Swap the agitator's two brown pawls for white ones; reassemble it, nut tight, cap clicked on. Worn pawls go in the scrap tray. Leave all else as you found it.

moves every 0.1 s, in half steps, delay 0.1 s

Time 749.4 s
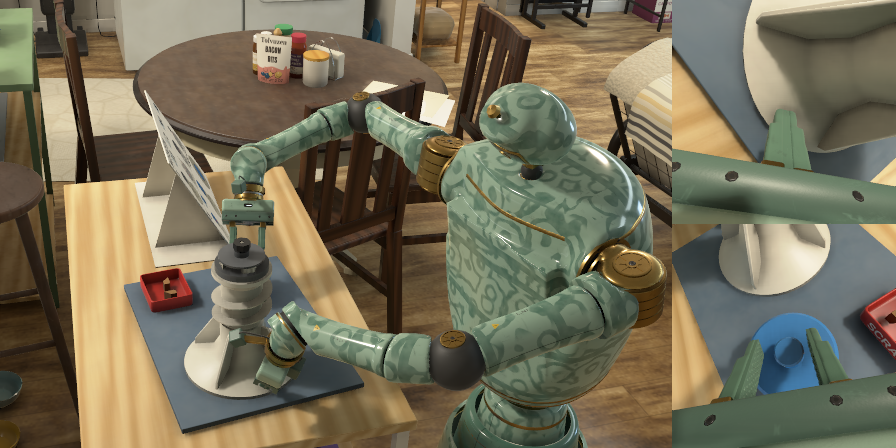C530 R466757639503577436400500495046e527697709 L481775564476590537531471591000e557713511

R498496501568500503500
R499498503564502503500
R501498502553502502500
R502498499540500500500
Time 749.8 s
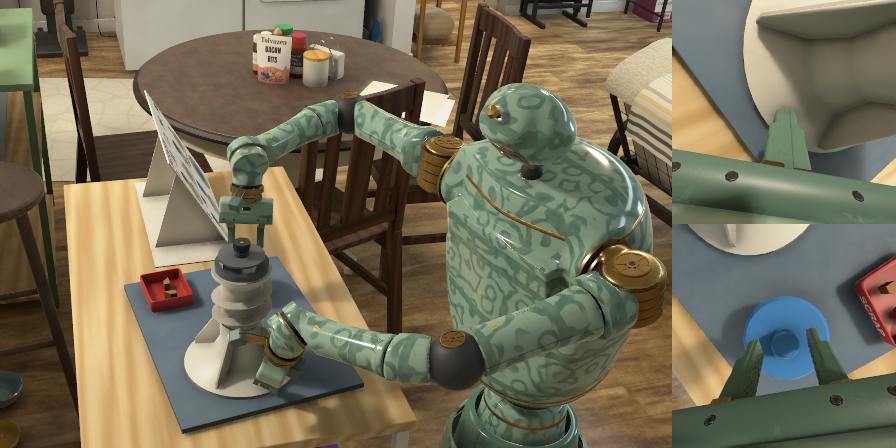C530 R465756640500598481400499496046e517695702 L481775564476590537531471591000e557713511

R502500499523500499500
hold
R501500502502500499500
hold
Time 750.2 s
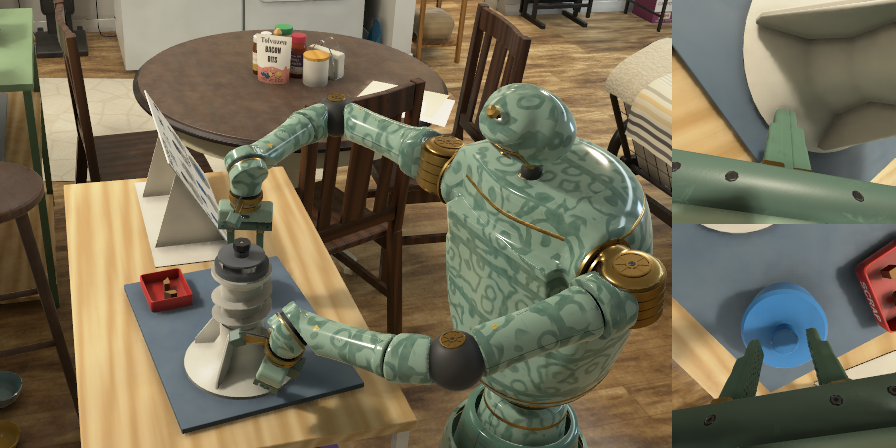C530 R465756640499600500400499496046e511695697 L481775564476590537531471591000e557713511

R503500501
R502504508
R502512512501500497500
R501526510
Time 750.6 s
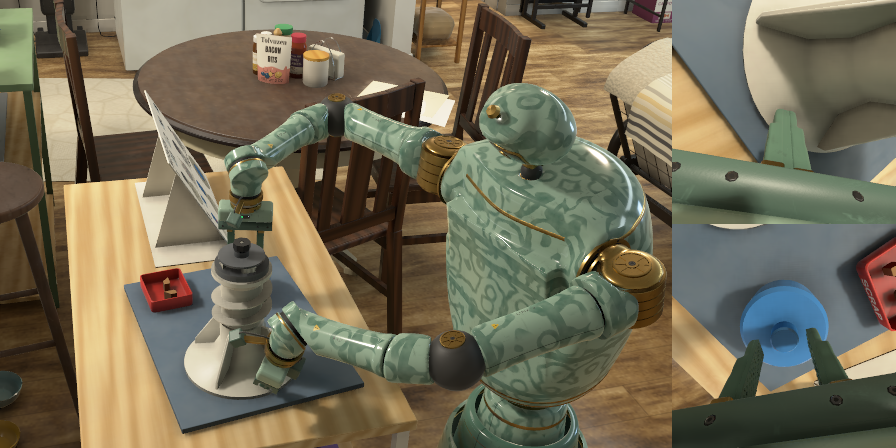C530 R465756641500600501400500496046e511695697 L481775564476590537531471591000e557713511

R501534504
R503526501
R502516499
hold
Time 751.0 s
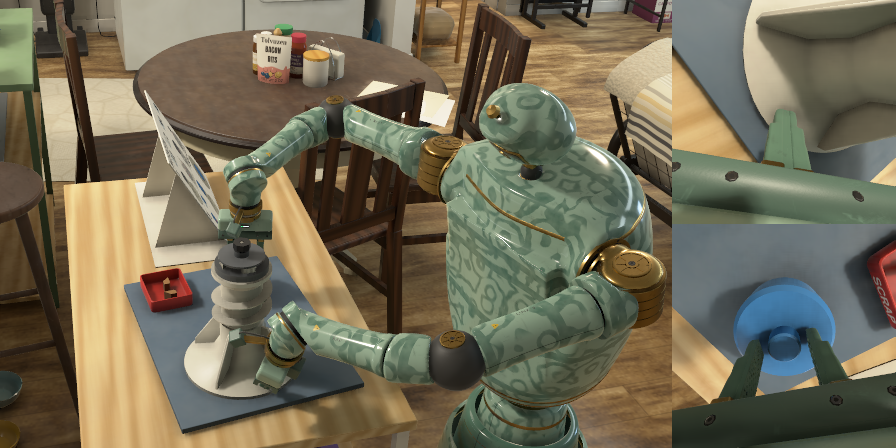C530 R466763641501600501400501496046e511696697 L481775564476590537531471591000e557713511

hold
hold
R501498502500500500475
hold
R500500500
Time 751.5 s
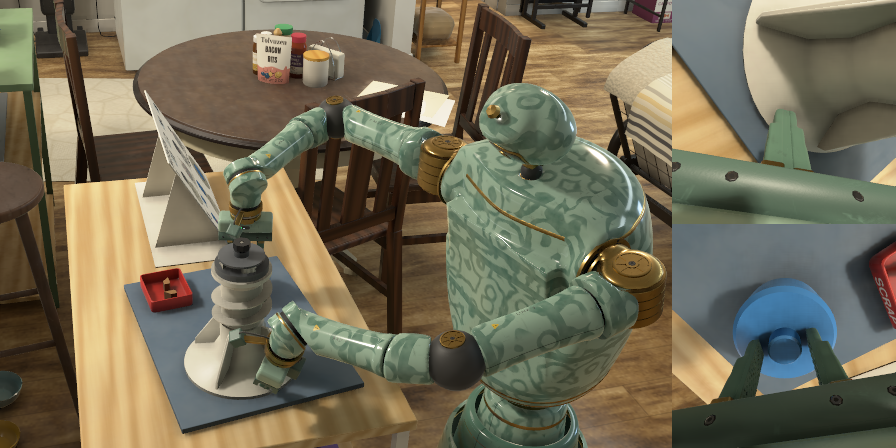C530 R466763641501600501400501496041e511696697 L481775564476590537531471591000e557713511

hold
R501482496
R501450489
R502420479
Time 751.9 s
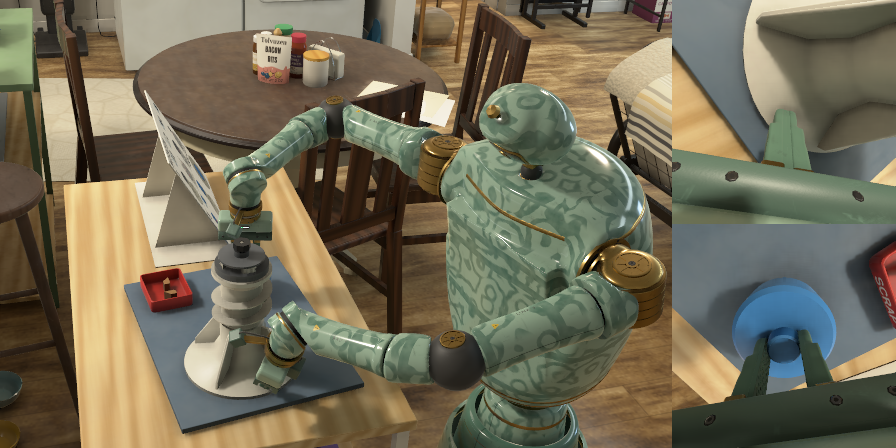C530 R466762641501600501400501496030e511696697 L481775564476590537531471591000e557713511

R502400468
R503388457
R502386455e471464467
R502386455e472454465
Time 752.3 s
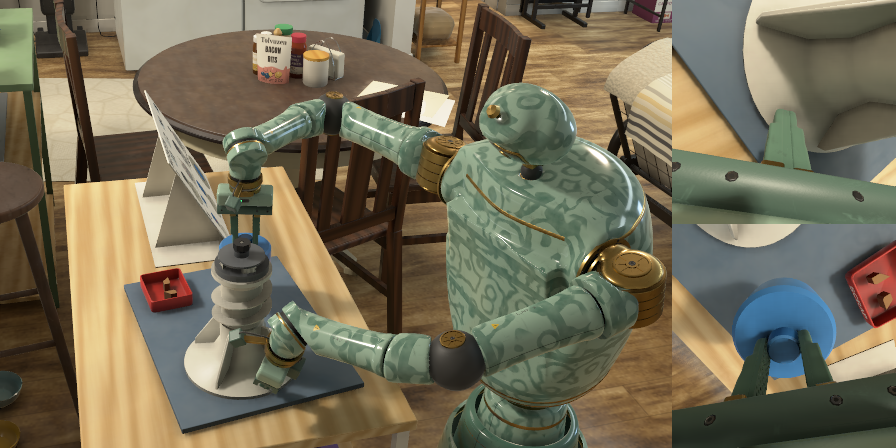C530 R466741635501600501400501496030e508692694 L481775564476590537531471591000e557713511

R501386456498500501500
R502388455
R503388457
R503390451
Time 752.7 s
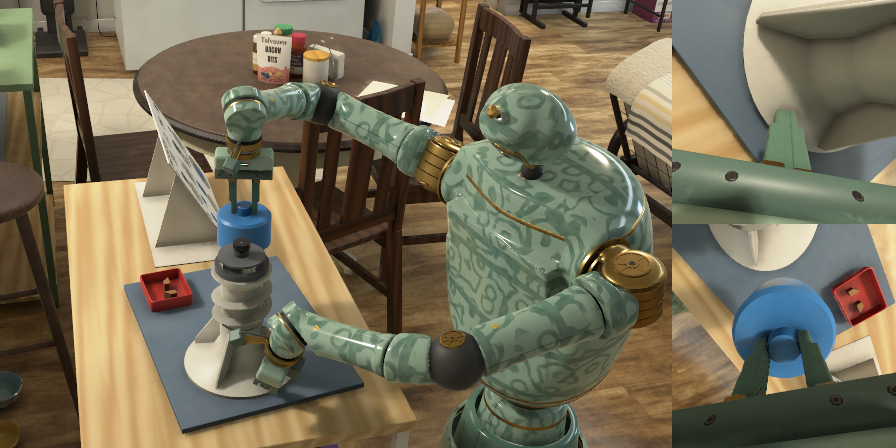C530 R466715625500600501400500496030e502682685 L481775564476590537531471591000e557713511

R503396442
R504410427
R504430408
R506454395e489448405
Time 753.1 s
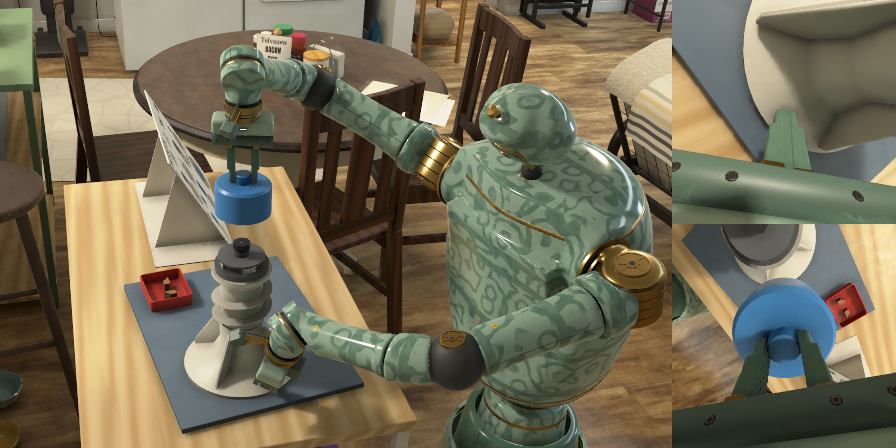C530 R467693612501600501400501496030e498667671 L481775564476590537531471591000e557713511

R506478387e490466404
R507506397e486494416
R506534420
R504546453
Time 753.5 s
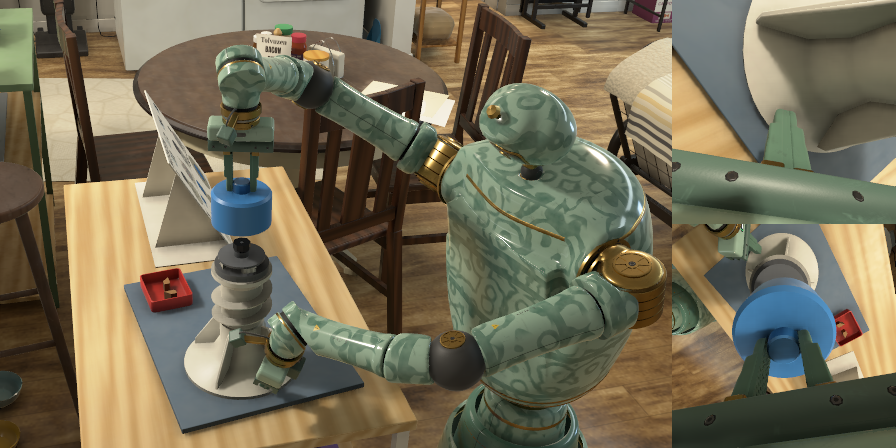C530 R469687588500600502400500496030e496660650 L481775564476590537531471590000e557713511

R500548481
R501536496
R501516502
hold
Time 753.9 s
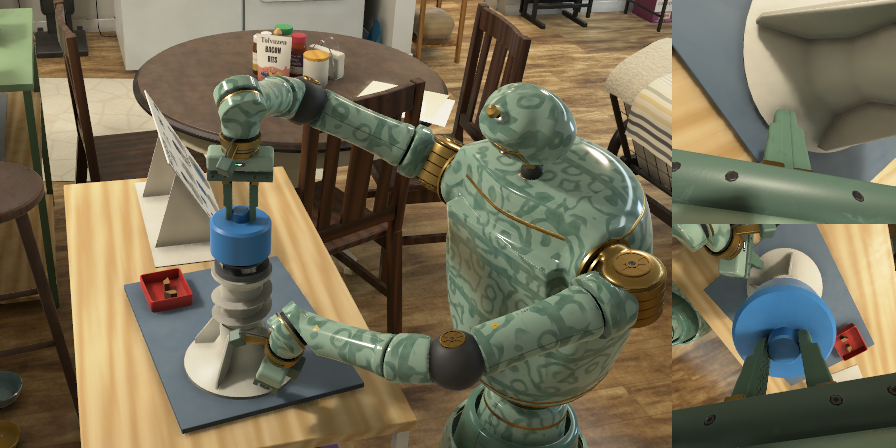C530 R469697581500600501400500496030e493666646 L481775564476590537531471591000e557713511

hold
hold
hold
R503506510
R503514516
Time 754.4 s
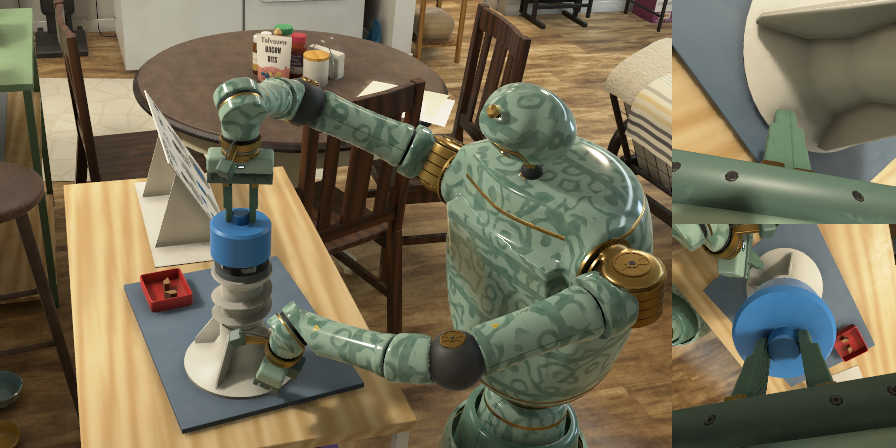C530 R469698582500600501400500496030e492666646 L481775564476590537531471591000e557713511

R502520514
R501524508
R501522504
R503518501
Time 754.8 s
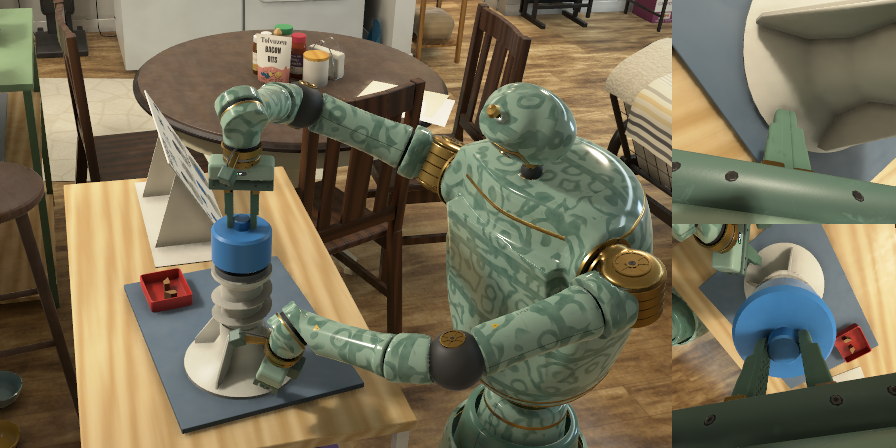C530 R470703584500600501400500496030e492670650 L481775564476590537531471591000e557713511

R502512499
R500508500
hold
hold
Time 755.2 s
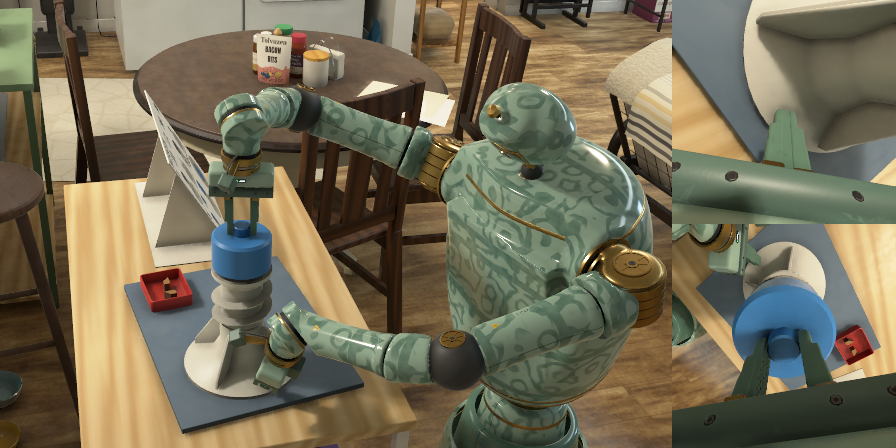C530 R469706584500600501400500496030e491672651 L481775564476590537531471591000e557713511

hold
R503506501
R503516501
R500518500
R500516500
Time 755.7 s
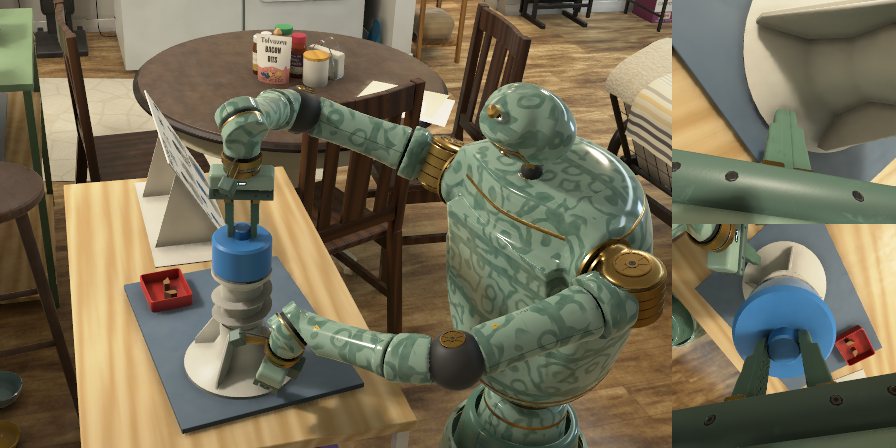C530 R470707584500600501400500496030e491673651 L481775564476590537531471591000e557713511

R500520500
R500522500
R501522502
hold
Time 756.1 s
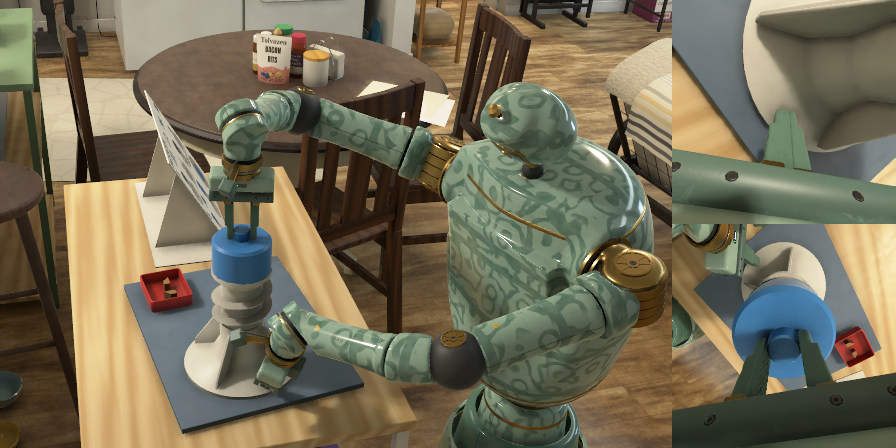C530 R470708584500600501400500496030e490673651 L481775564476590537531471591000e557713511

R501514502 L500498500
R501506502
R501500502
R503494501
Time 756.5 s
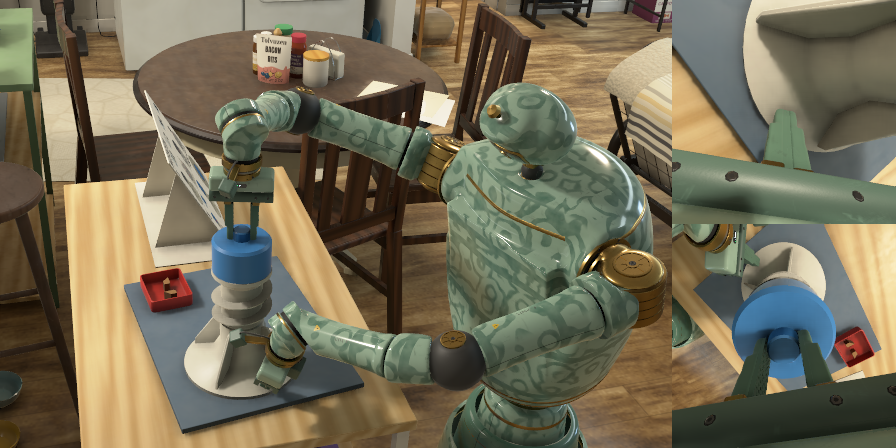C530 R469708584500600500400500496030e491673651 L481775564476590537531471591000e557713511

hold
hold
hold
R503498501500500500500
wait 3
R503498501500500500530 L500500500500500500540
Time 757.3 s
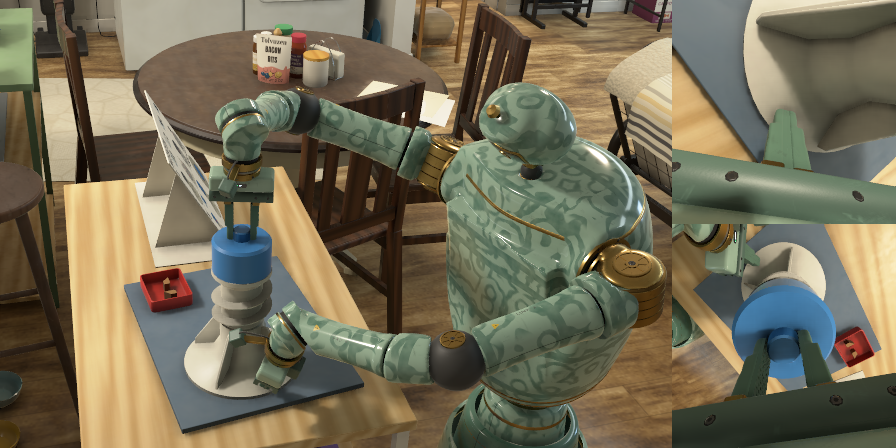C530 R469708584500600500400500496030e491673651 L481775564476590537531471591000e557713511

hold
L502500499
hold
R503488501 L504488494
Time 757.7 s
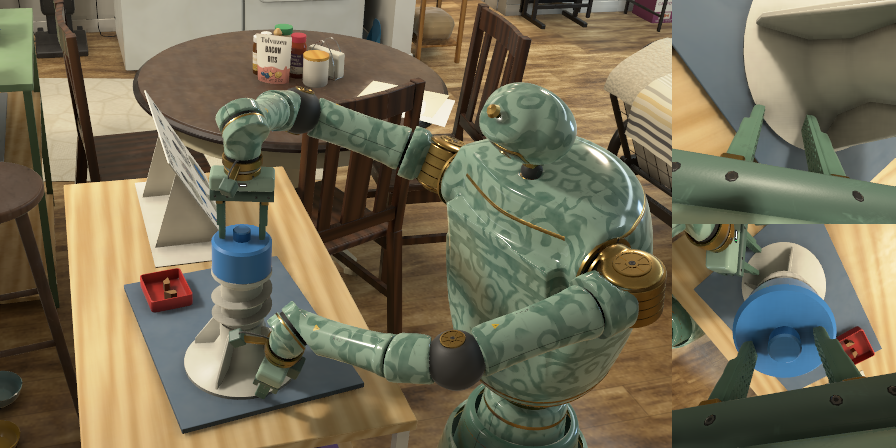C530 R470708584500600500400500496060e491673651 L481775564476590537531471591040e557713511

R510458505 L511458482
R530442516 L520432471
R563452534 L526422462
R585470548 L524426465
